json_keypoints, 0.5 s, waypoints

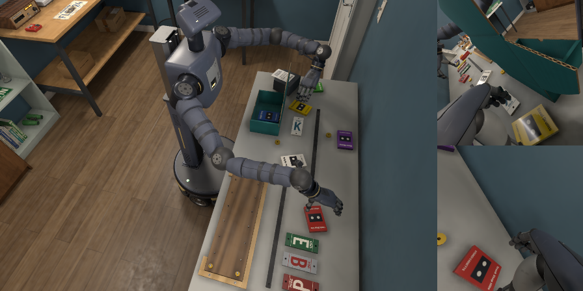R 727 -442 112, 8 -19 -98, 92 39 0, 87, tips 15 -4 124, 21 97 126, 4 98 125, -12 99 122, -28 97 106. L 545 176 113, -1 0 -100, 29 96 0, 87, tips 15 4 125, 21 -97 125, 4 -97 125, -12 -98 122, -28 -98 106. Base. Camera 588 -971 1135, -27 54 -80, 93 36 -8
{"right": {"points": [718.0, -419.3, 229.4, 678.2, -463.2, 112.2, 776.6, -421.2, 111.9], "thumb": [15.3, -4.1, 124.4], "index": [21.0, 97.4, 125.6], "middle": [4.0, 98.3, 125.3], "ring": [-12.4, 98.8, 121.6], "little": [-27.9, 97.3, 106.0]}, "left": {"points": [545.2, 176.3, 233.0, 559.8, 227.1, 112.8, 529.4, 125.0, 113.1], "thumb": [15.3, 4.1, 124.6], "index": [21.0, -97.4, 125.5], "middle": [3.8, -97.5, 125.4], "ring": [-12.4, -97.9, 121.8], "little": [-27.6, -98.2, 105.5]}, "base": [0.0, 0.0, 0.000]}

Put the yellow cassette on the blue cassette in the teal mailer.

{"right": {"points": [715.6, -419.7, 163.5, 675.8, -463.7, 46.2, 774.2, -421.6, 45.9], "thumb": [15.2, -4.3, 124.4], "middle": [4.0, 98.1, 125.2], "ring": [-12.5, 97.9, 121.7], "little": [-28.2, 99.1, 105.7]}, "left": {"points": [544.9, 176.9, 166.6, 559.6, 227.7, 46.4, 529.1, 125.6, 46.8], "thumb": [15.4, 4.5, 124.5], "index": [20.9, -96.8, 125.5], "middle": [3.9, -97.6, 125.4], "ring": [-12.3, -97.5, 121.8], "little": [-27.6, -98.4, 105.6]}}
